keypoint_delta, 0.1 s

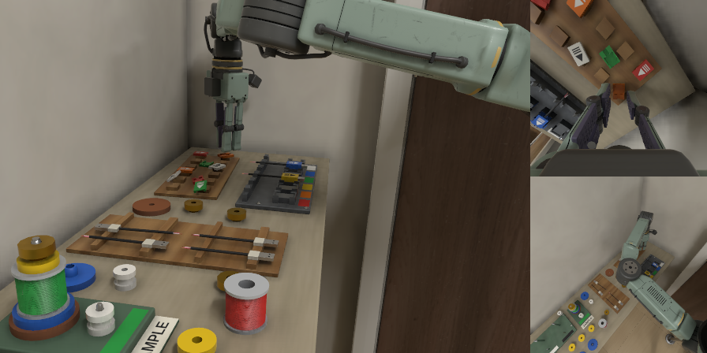R -75 227 952, 0 100 0, -63 0 77, 27. Base. Camera 276, 1 30 95, 100 -4 0

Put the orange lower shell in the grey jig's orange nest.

R500504500500500500500500500 B500500500
